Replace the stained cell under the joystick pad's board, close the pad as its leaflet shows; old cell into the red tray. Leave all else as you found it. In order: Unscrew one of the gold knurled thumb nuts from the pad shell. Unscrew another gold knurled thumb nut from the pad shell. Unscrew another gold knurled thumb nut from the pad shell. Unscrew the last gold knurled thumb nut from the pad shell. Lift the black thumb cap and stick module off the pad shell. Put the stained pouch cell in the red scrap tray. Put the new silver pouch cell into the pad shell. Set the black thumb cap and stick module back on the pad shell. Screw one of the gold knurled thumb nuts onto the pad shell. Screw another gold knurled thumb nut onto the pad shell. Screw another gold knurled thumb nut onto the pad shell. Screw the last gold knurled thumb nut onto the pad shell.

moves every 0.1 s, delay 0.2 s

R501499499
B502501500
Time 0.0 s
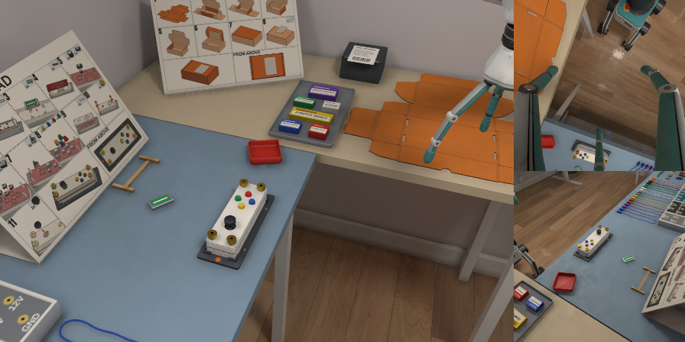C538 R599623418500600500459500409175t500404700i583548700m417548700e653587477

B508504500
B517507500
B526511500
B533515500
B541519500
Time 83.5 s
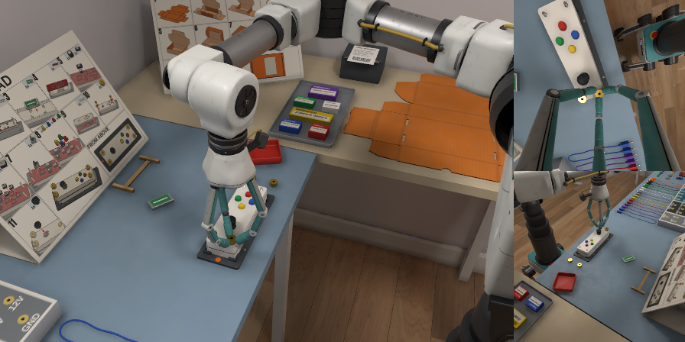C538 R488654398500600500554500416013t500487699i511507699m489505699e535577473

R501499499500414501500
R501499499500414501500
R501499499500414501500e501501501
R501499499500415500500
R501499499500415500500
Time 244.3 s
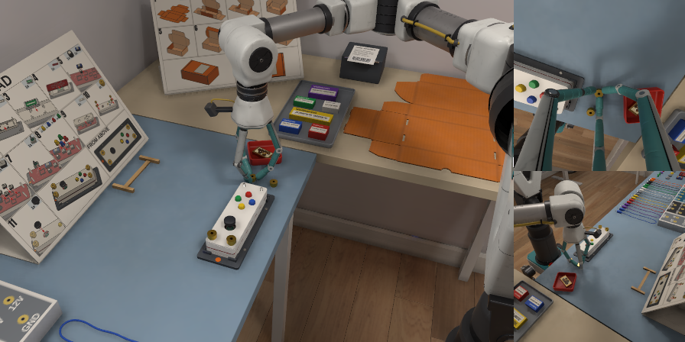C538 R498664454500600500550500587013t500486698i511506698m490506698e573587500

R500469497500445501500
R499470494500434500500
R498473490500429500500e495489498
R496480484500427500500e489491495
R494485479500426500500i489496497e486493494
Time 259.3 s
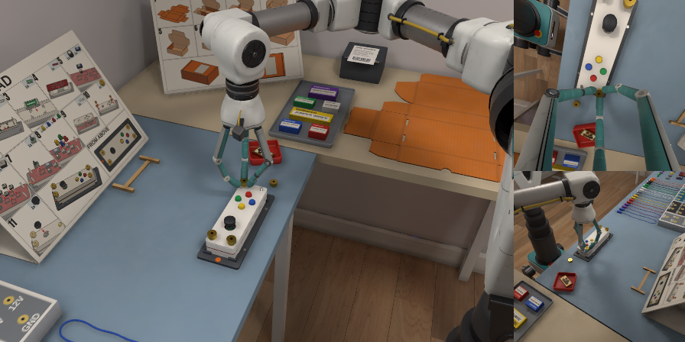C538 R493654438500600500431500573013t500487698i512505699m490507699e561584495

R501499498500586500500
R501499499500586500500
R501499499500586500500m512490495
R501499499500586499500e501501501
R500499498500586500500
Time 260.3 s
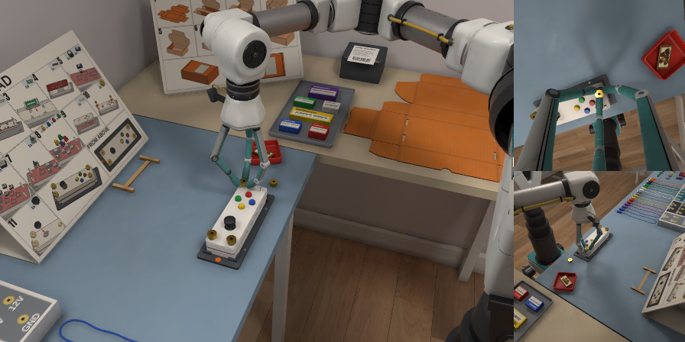C538 R493655438500600500600500509012t500487698i511506699m489506699e561585495

R500499498500586500500
R501499499500586500500
R501499499500586500500i489492495m511491495
R501499499500586500500e500501500
R500499499500586500500
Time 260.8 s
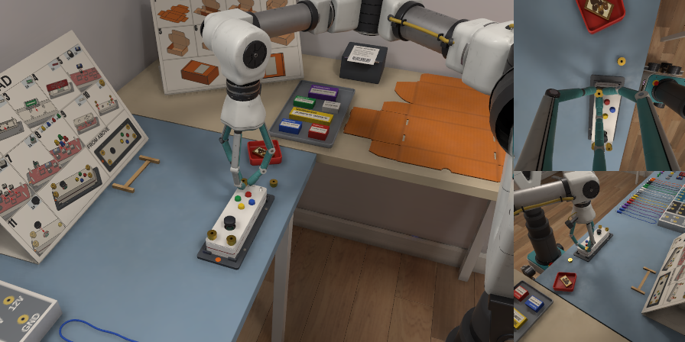C538 R493655438500600500541500409012t500487699i509508699m489506699e561585495

R500499499500585500500
R500499499500572500500t500505499i495496498m506496498
R501499499500549500500t500501500i499500500m500500501
R501498499500513500500t500499500i501501500m499500500
R501497499500474500500t500498500i501501500m498500500e502498501
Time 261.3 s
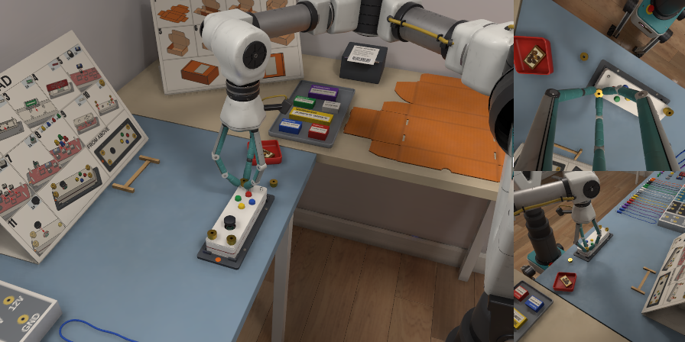C538 R493655438500600500449500414012t500486699i509507699m489506699e561585495

R501497499500444500500t500498500i502501500m498500499
R500496499500426500500t500497500i502501500m498501500
R500497499500418500500t500499500
R500497499500416500500i502501500m498502500
R501498499500415500500t500499500i503500500m498502500e502498501
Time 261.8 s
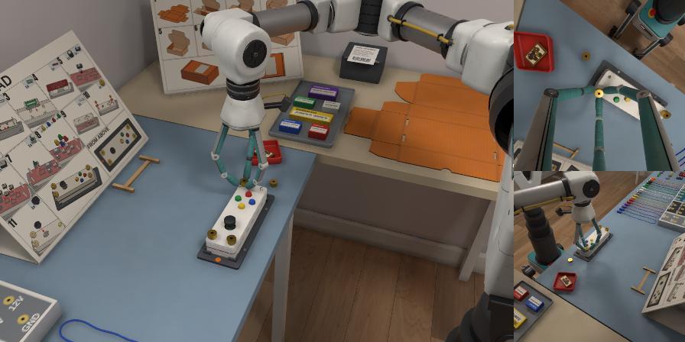C538 R493654438500600500490500400019t500483699i512509699m486507699e561585495

R501498498500415500500m498501500
R501498499500415500500i502500500
R500499498500415500500m499500500
R500499499500414501500i501500500
R500499499500414501500e502499501
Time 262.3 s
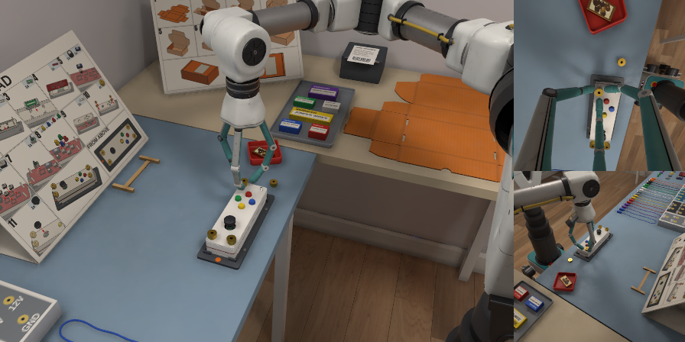C538 R493654438500600500585500447023t500482699i515509699m484509700e561584495

R501498499500414501500
R501498499501415501500
R501499498500415500500
R500499499500415500500
R500499499500414500500e501499501
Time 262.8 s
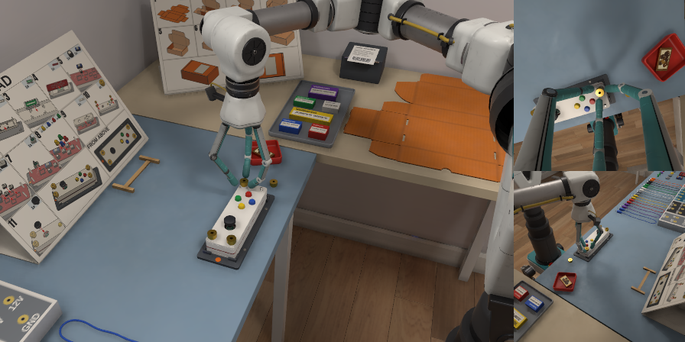C538 R493653438500600500584500554024t500482699i516509699m484509700e561584495

R500499499500414500500
R501498499500414501500
R501499498500415500500
R501499498500415500500
R501499499500415500500e501499500
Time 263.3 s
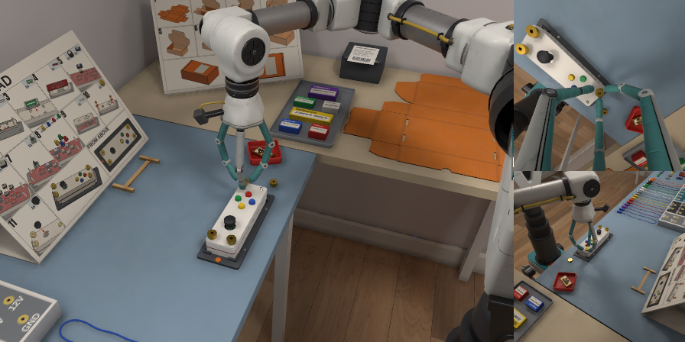C538 R493653438500600500477500597024t500482699i516509699m484509700e561584495

R500500499500415500500
R500500499500414500500
R500501499500427500500t500504500i497498500m505498500
R500502498500450500500
R501502499500473500500i497498500m504498500
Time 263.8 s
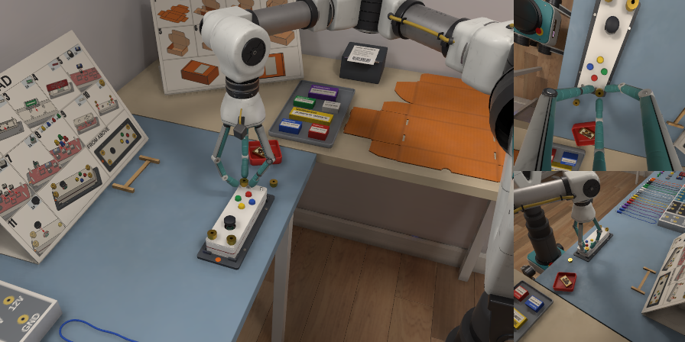C538 R493654438500600500406500533024t500482699i516509699m484509700e561584495

Rt500504501i496498501m503498500
Rt500501500i498499500m503498499
Rt500504499i494496498m508495497
Rt500503498i495497497
Rt500505498i494497497m508495497
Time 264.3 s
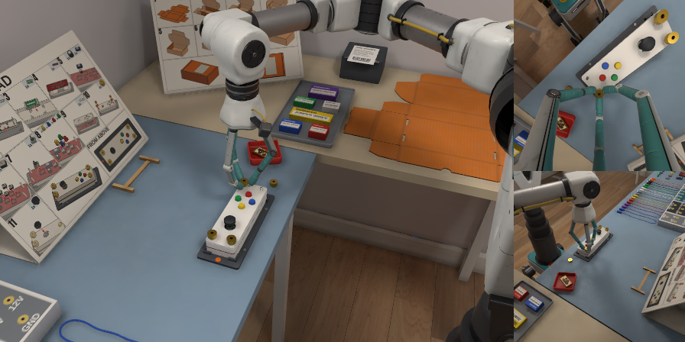C538 R493654438500600500400500501015t500486700i512507700m488507700e561584495

Rt500506498i493496497m509495497
R500499498500513500500
R500499498500537500500t500505498
R500499498500560500500e501499501
R500499498500576500500m508494497
R501499498500582500500
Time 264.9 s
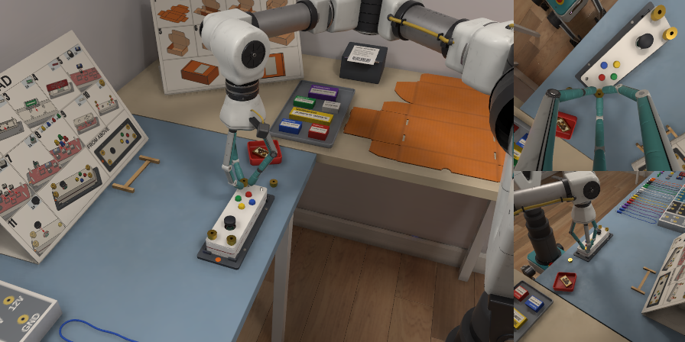C538 R493655438500600500402500519013t500487699i512506699m489507699e561584495

R501499498500584500500t500506498i491496497m509493496
R501499499500585500500t500507497i489496496m511492495
R500499499500586500500t500508498i488495496m512491495
R500499499501586500500i488495495e502500501
R500498499501586500500
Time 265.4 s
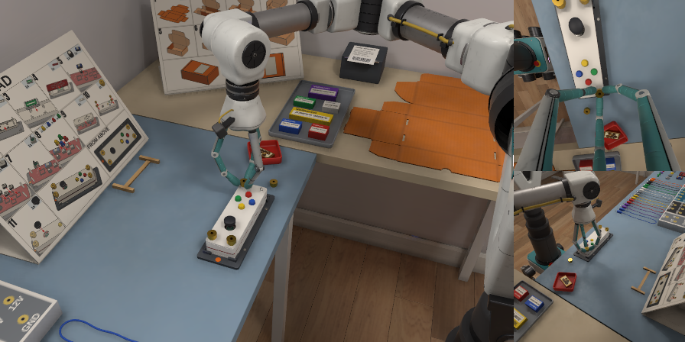C538 R493655438500600499469501595013t500488698i512506699m489507699e561585495

R500498499500586500500t500508497
R500499499500586500500
R501499499500585500500
R501499499500585500500e502500501
R501499498500585500500
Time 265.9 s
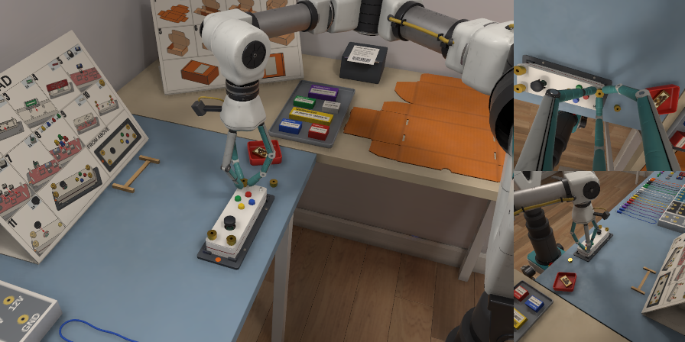C538 R493655438500600500573500569012t500487698i511506698m489506699e561585495

R501499498500586500500
R501499498500586500500
R500499499500586500500
R500499499500586499500e500501500
R500499499500586499500
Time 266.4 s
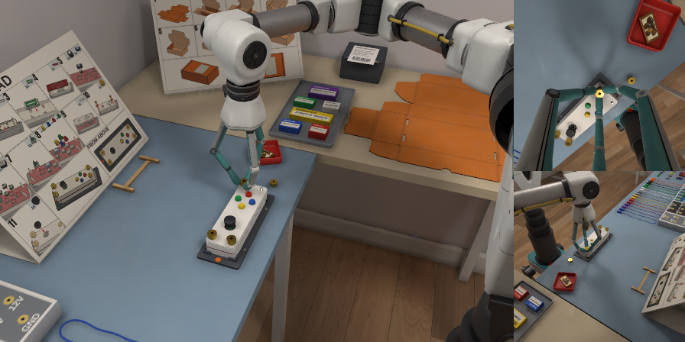C538 R493655438500600500594500465012t500487698i512506698m489506699e561585495

R501499499500586499500
R501499498500585500500
R501499498500585500500
R501499498500585500500m512494496e501501501
R501498498500573500500t500504499i494497498m506497498
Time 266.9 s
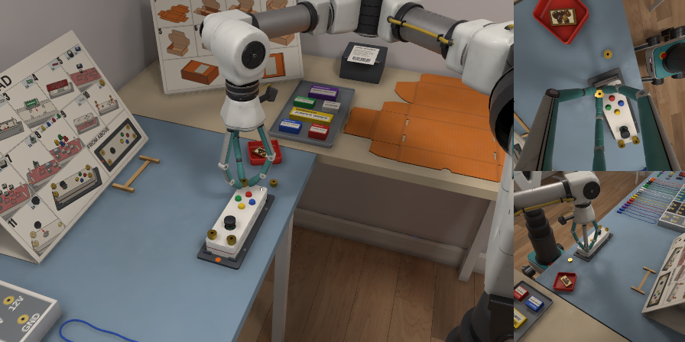C538 R493655438500600500509500400012t500487698i511506698m489506699e561586495

R501498498500550500500t500501500i501500500m501500500
R501497499500513500500t500499500i501501500m499500500
R501496499500474500500t500499500i502501500m499501500
R501496499500443500500t500498500i502501500m498501500
R500496499500426500500
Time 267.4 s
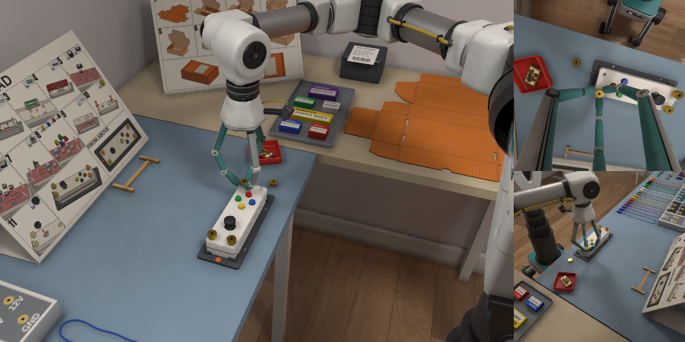C538 R493655438500600500442500418016t500486699i513507698m488507699e561586495

R500497499501418500500i501501500e501498500
R500498499501416500500t500499500m498501500
R501498498501415500500t500498501i501502501m498502500
R501499498500415500500
R501499499500415500500t500498501m499501500
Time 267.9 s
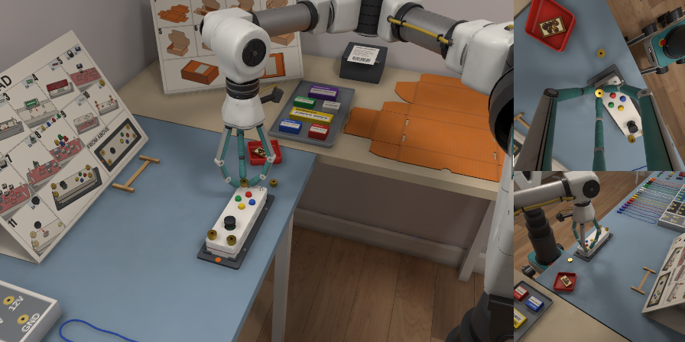C538 R493654438500600500534500406020t500484699i515508698m485508699e561585495

R500499499500415500500t500499500i501501500e501498501
R500498499500414500500
R500498499500414500500
R500498498500414501500
R501499499500415501500
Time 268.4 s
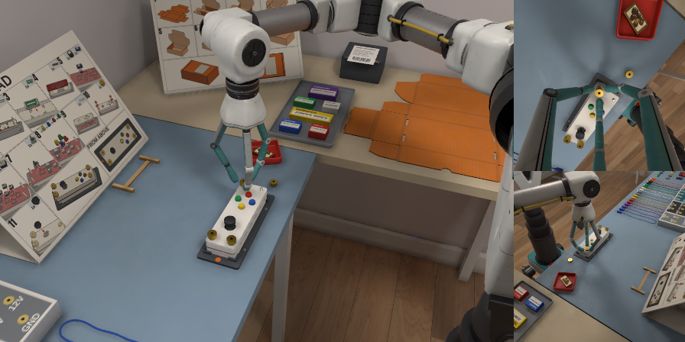C538 R493654438500600500599500489024t500481700i516510699m484509699e561584495

R501499499500415501500e502499501
R501499499500415500500
R500498499500415500500
R500498499500415500500
R500498499500414500500
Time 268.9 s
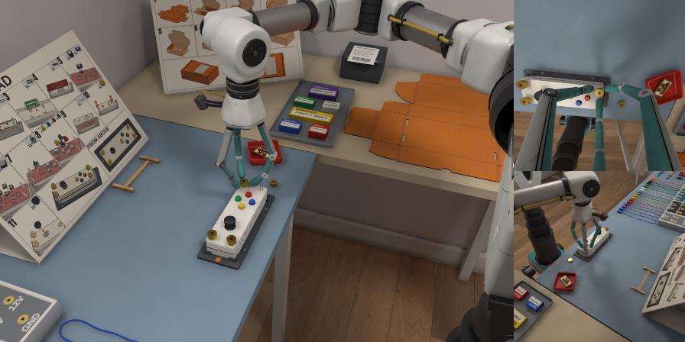C538 R493654438500600500553500585024t500481699i516510699m484509699e561584495

R501499499500414500500e502499501
R501499498500414500500
R501499498500415500500
R501500498500415500500
R500501499500415500500
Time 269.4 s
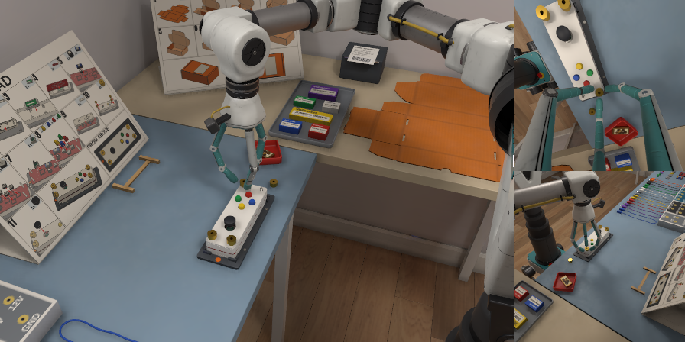C538 R493653438500600500447500585024t500481699i516510699m484509699e561584495

R500501499500427500500t500505500i496498500m504497500
R500501499500451500500
R500501499500473500500t500505500i496498500m504498500
Rt500503500i496497500m503498500
R500500499500508500500t500504498i496497498m505498498e502498501
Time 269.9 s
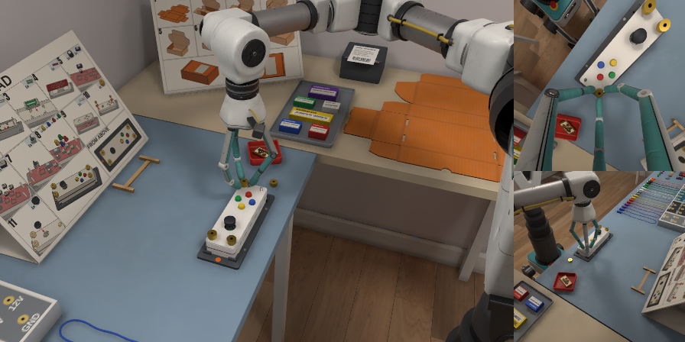C538 R493654438500600500400500507016t500486700i513508699m487507700e561585495

R501500499500535500500t500508497i491495496m510495496
R501500499500560500500t500511496i488493495m514492494
R501500499500576500500m513492495
R501499498500582500500t500509497i487495495m512491495
R500499499501584500500e501500501
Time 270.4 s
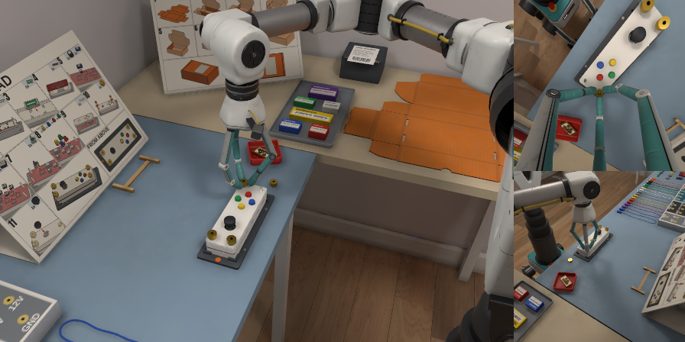C538 R493655438500600500407500537012t500488699i512506699m490507699e561584495

R500499499500585500500i486496495m511490495
R500499499500586500500
R501499499500586500500
R501499499500586500500
R501499499500586500500e502501501
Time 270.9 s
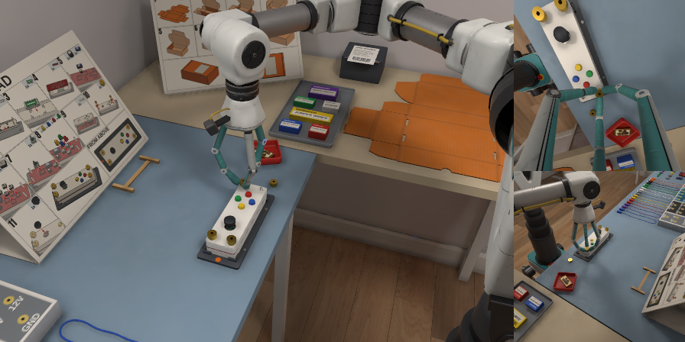C538 R493655438500600500491500600012t500488699i511506698m489506699e561585495

R501499498500586500500
R501499498500585500500i487497496
R501500498500585500500
R501500498500585499500e500501500
R501500498500586499500
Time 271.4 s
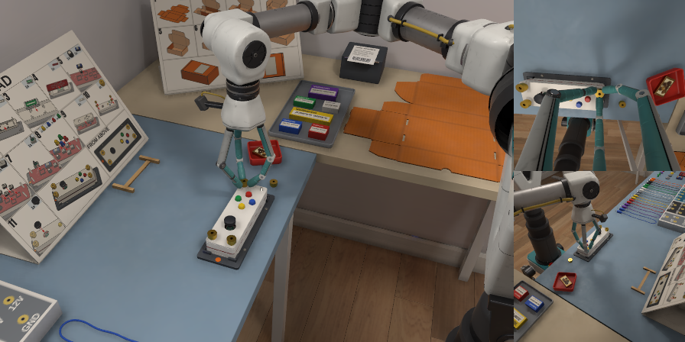C538 R493655438500600500591501541012t500488699i511507698m489506699e561585495

R501500498500586499500
R501499498500586500500
R501499498500586500500
R501499498500585500500
R500500498500585500500e500501500
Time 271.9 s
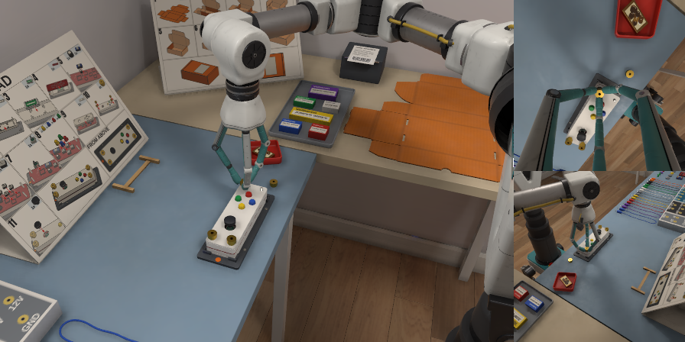C538 R493655438500600500583500445012t500488699i511506698m489506699e561586495

R500500498500585499500
R500500498500586499500
R500499498500586500500
R500499498500573500500
R500499498500549500500
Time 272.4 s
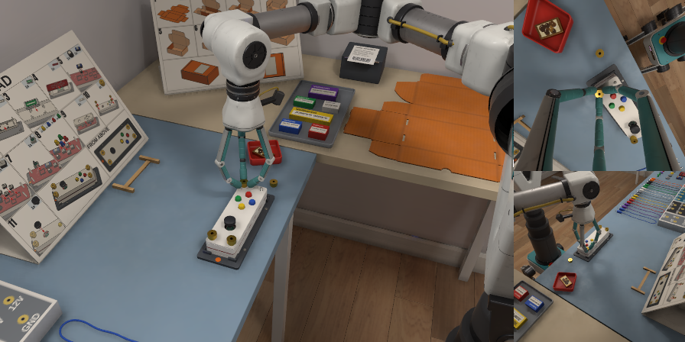C538 R493655438500600500476500403012t500488699i511506698m489506699e561586495

hold
hold
hold
Ri487498496m512490495
hold
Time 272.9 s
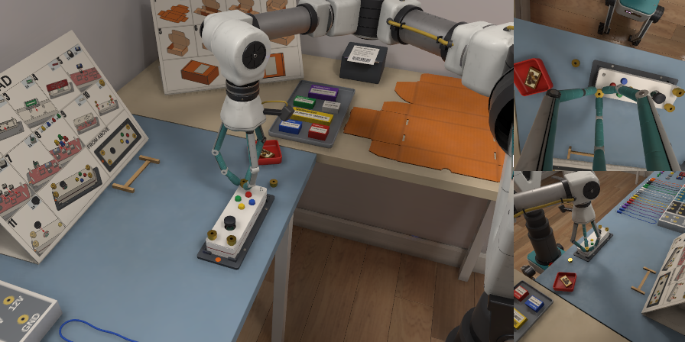C538 R493655438500600500438500422012t500488699i511506698m489506699e561587495

Rt500505499i493499498m506495498
R500499499500499500500t500501500i500499500m501500500
R500495499500492500500t500499500i501500500m499501500
R501487499500480500500t500499500i502501500
R502483500501462500500t500501500i499500500m501500500e503490502
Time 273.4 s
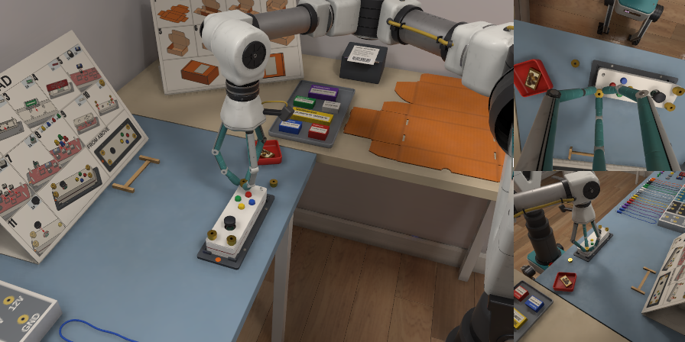C538 R493655438500600500438500422014t500487699i512507699m488506699e561587495

R505483502501444500500t500500499i500500499m500500499e507490504
R510490505500430500500t500495500i504502500m496503500e511493506
R514497509500422500500t500494500m495503500
R517503512500418500500t500495501i505503501m495503501
R519505513500417500500t500497500
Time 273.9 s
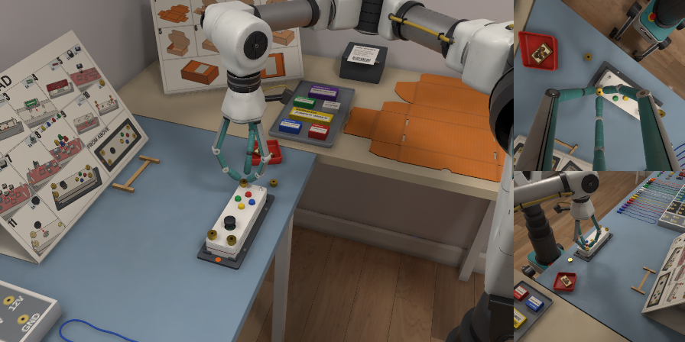C538 R495650439500600500503500400022t500482699i515509698m484509699e563584496

R520506513500416500500t500498500i502501501m498501500
R520507513500416500500
R520507514500416500500t500499500i502501500e526502511
R520507514500417500500e526501510
R519507513500421500500t500499500m499501500e525500509
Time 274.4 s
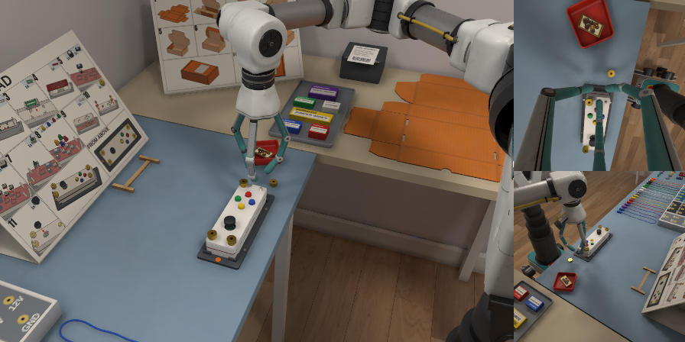C538 R502653444500600500585500447029t500479699i518510700m482511699e572586500

R518506511500428500500e523501508
R514505508500444500500
R508502504500464500500
R504500501
hold
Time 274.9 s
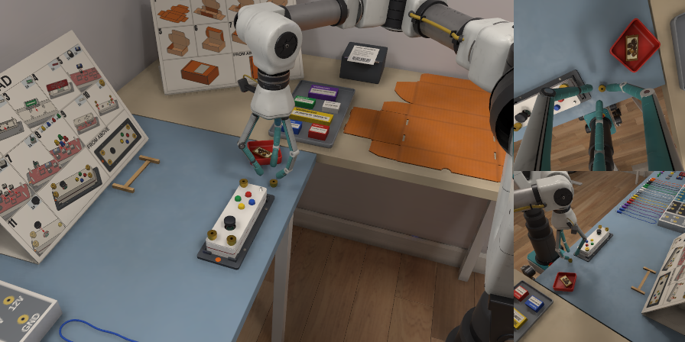C538 R508655449500600500593500538032t500478699i519511699m481511699e579585502

R501499499
hold
hold
R501505499t500502499i497498499m503498499
R502512498t500506499i492495498m508495498
R503518498t500500501i499500500m501499500
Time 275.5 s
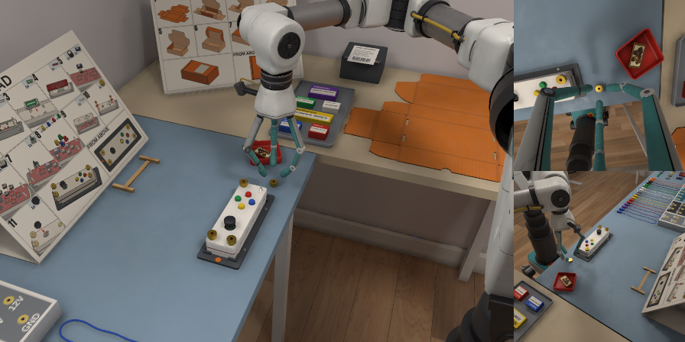C538 R509656449500600500588500547031t500478699i519511699m481511699e580586503

R502520498t500503500i496498499m504497499
R502518499t500498501i503502502m497502502
R501514499t500502500i500500501m501500501
Rt500502500i499499500m502499500
Rt500508498i491495497m509495497
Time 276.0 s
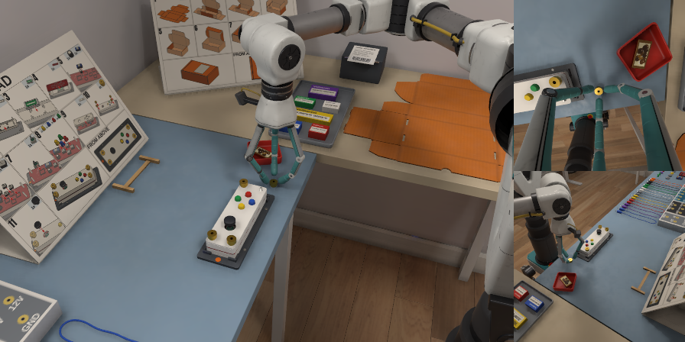C538 R509662449500600500588500547023t500481699i515509699m484509699e580589503

Rt500503500i497498500m502499500
Rt500502500i497498500m503498500
Rt500505498i494496498m507495497
Rt500509496i489494495m512493495
Ri490494496
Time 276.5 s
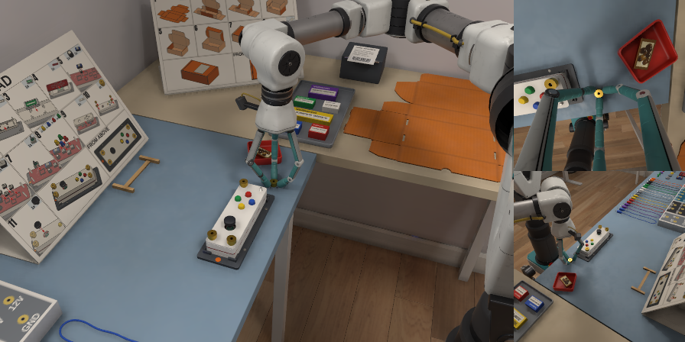C538 R509664449500600500588500547015t500485699i512507699m488507699e580589503

R500499498t500510497i489494496
Rt500509498m510493497
Ri490493496
Rm510492496
R501499499
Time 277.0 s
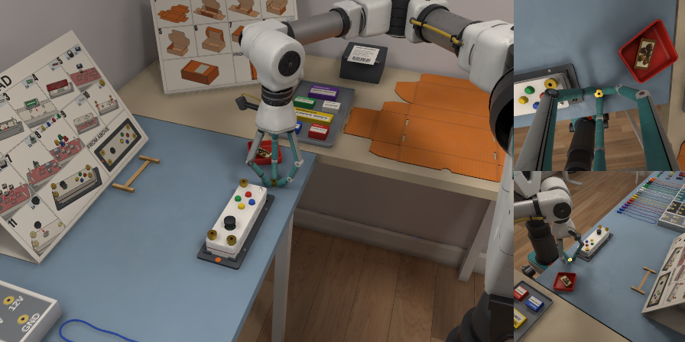C538 R509664449500600500588500547012t500487698i510507698m490507698e580589503

R501498499500498500500
R501491499500488500500
R500483499500475501500
R500476499500456501500
R500473498500440501500e500487500
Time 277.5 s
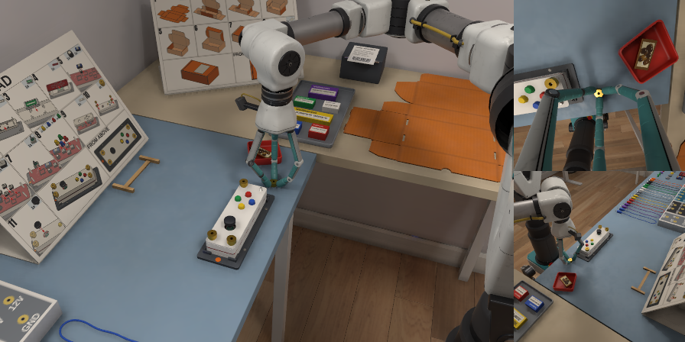C538 R509663449500600500586500552012t500486698i510506698m490506698e580589503

R500473497500430500500
R499474495500425500500
R497478492500423500500
R495483488500422500500
R493488483500422500500e485496495
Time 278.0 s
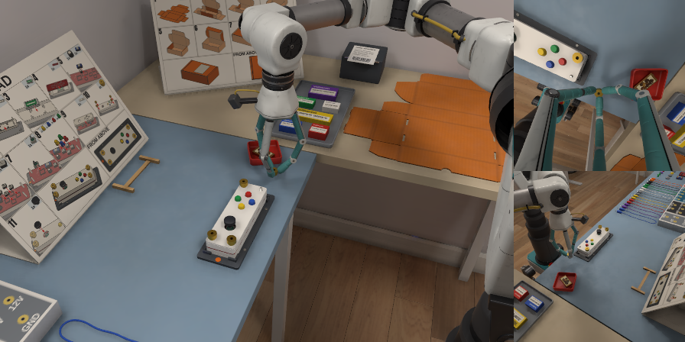C538 R509654449500600500523500597012t500486698i510506698m490506698e579584503

R491492480500422500500i491493497e483496494
R490495476500422500500
R489497475500423500500
R489499474500424500500
R489500476500428501500
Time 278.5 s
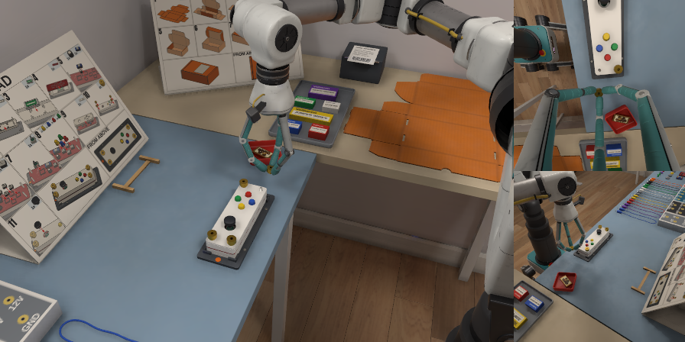C538 R506650442500600500429501570012t500486698i510506698m490506698e572583500

R492504481500443501500
R495506486500460501500
R497506492500478500500
R499504495500489500500
hold
